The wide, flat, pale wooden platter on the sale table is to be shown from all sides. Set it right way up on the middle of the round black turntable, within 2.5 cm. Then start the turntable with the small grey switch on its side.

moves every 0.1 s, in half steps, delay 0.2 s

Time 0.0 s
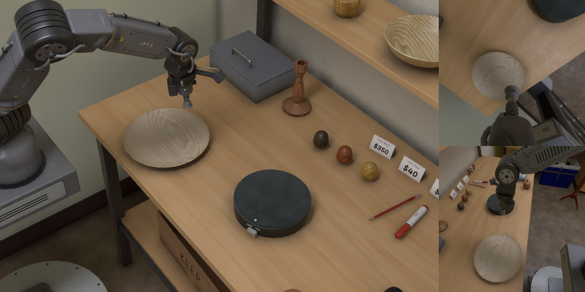C544 R479767570507599508511508401040e414676519

hold
R495504505500502500500
R487512513501504498500
R471526525505508495500
R458542539507514494500
R452558547510522491500
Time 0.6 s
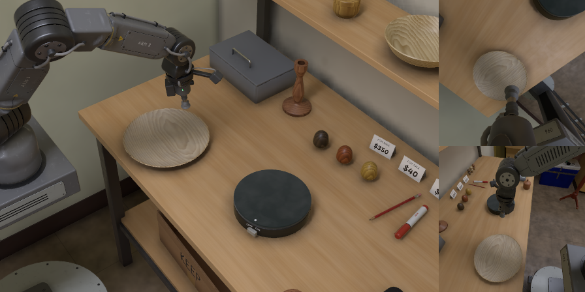C544 R477769572508599509509508401040e414676520

R450570549512526489500
R454578546513528487500
R458584541513528487500
R467574533512522491500
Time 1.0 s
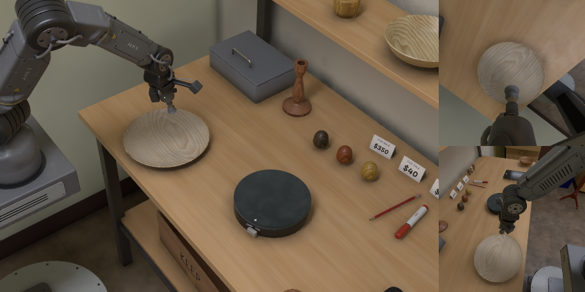C544 R466782582517597514493516402040e413674527

R477550522507516494500
R484536512505512495500
R486534512503508497500
R486534512503508497500
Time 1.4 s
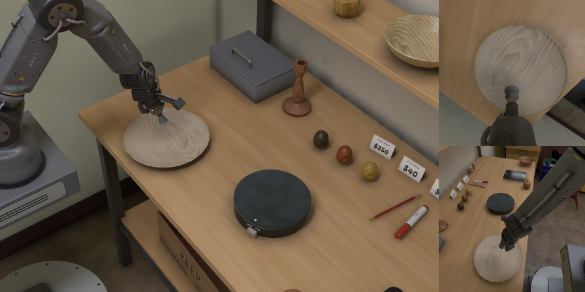C544 R460797588526595518480524405040e415675545

R488532511503508497500
R491526513501506496500
R497516505501504498500
hold
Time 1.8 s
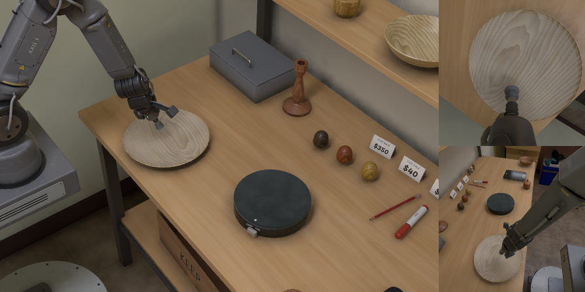C544 R457804590529594519475527407040e410677564

hold
hold
R502514501495500505460
R507528502492500510500
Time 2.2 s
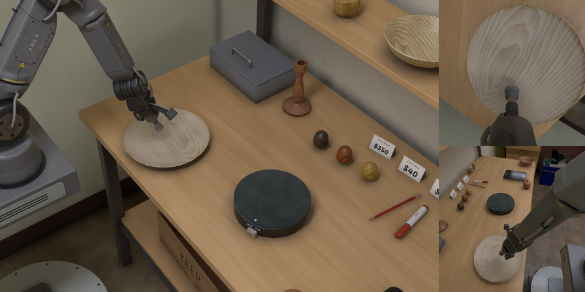C544 R457805591530593519474528408040e409679570

R513536501489500515500
R511536503488500519500
R513536503488502519500
R511536503492502516500
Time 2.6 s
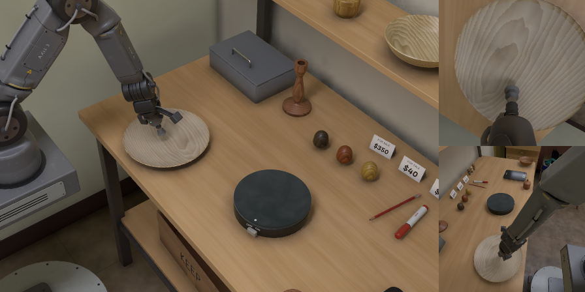C544 R458811591522597513472519406000e418682564

R508532506496500509500
R507526502499500504500
R504518501
hold
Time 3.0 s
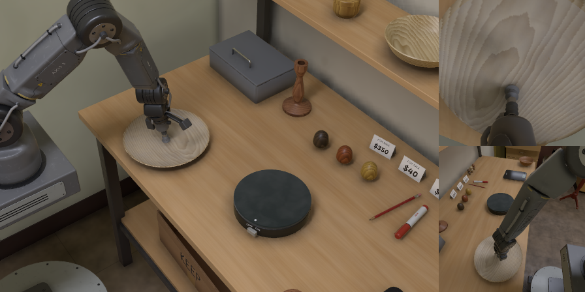C544 R461819592512599508469511405000e432691555

hold
R500496498
R500482498
R501452498
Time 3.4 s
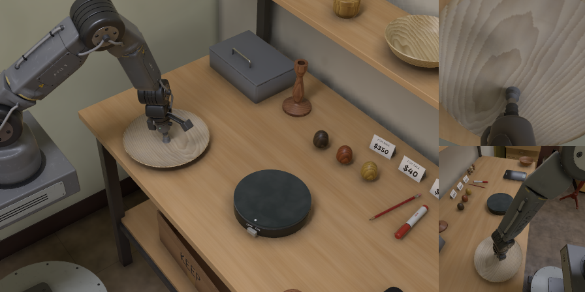C544 R461819592511599507469510405000e433693554

R507428494
R520424481
R532434470
R534458471500500500500
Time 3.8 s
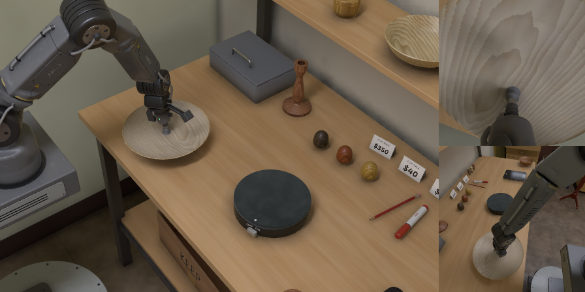C544 R462808591512599507469511405000e430688548

R526480479
R514492490
hold
hold
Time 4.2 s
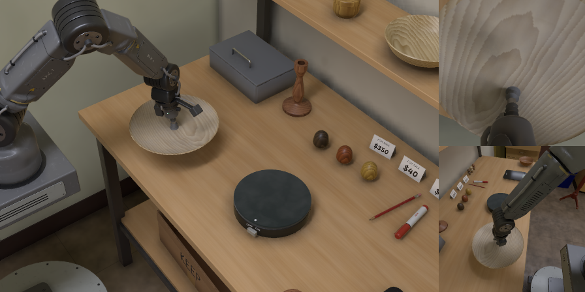C544 R469800586512599507469511405000e428684539

hold
R510500489
R525500475
R547500458
R566500443
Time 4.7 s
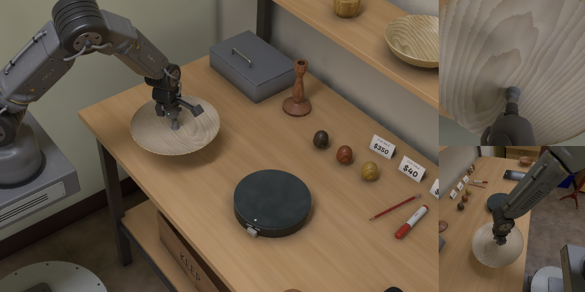C544 R470800585512599507469511405000e428684538

R577500434
R580500429
R582500429498500500500
R582500429
